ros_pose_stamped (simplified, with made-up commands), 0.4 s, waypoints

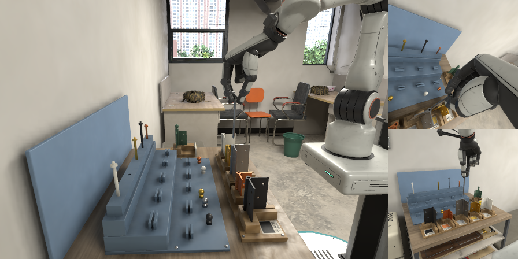R 517 94 250, 5 -5 -100, 71 -70 7, 3, tips 22 54 176, 34 80 178, 9 77 178, -14 61 80, -31 60 72. Base. Camera 675 801 359, -3 -96 -29, -100 4 0
pose: {position: {x: 0.5171, y: 0.0936, z: 0.2501}, orientation: {x: 0.923, y: 0.384, z: 0.015, w: 0.032}}
gripper: {position: 0.0030}
thumb: {thumb_x: 0.0217, thumb_y: 0.0539, thumb_z: 0.1764}
index: {index_x: 0.0337, index_y: 0.0796, index_z: 0.1776}
middle: {middle_x: 0.0091, middle_y: 0.0768, middle_z: 0.1782}
ring: {ring_x: -0.0142, ring_y: 0.0610, ring_z: 0.0795}
little: {little_x: -0.0314, little_y: 0.0598, little_z: 0.0723}
base: {forward: 0.0000, left: 0.0000, turn_left: 0.000}

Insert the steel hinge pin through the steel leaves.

pose: {position: {x: 0.5167, y: 0.0923, z: 0.2411}, orientation: {x: 0.923, y: 0.384, z: 0.017, w: 0.031}}
gripper: {position: 0.0000}
thumb: {thumb_x: 0.0209, thumb_y: 0.0623, thumb_z: 0.1741}
index: {index_x: 0.0321, index_y: 0.0744, index_z: 0.1758}
middle: {middle_x: 0.0089, middle_y: 0.0720, middle_z: 0.1761}
ring: {ring_x: -0.0145, ring_y: 0.0607, ring_z: 0.0796}
little: {little_x: -0.0309, little_y: 0.0598, little_z: 0.0725}
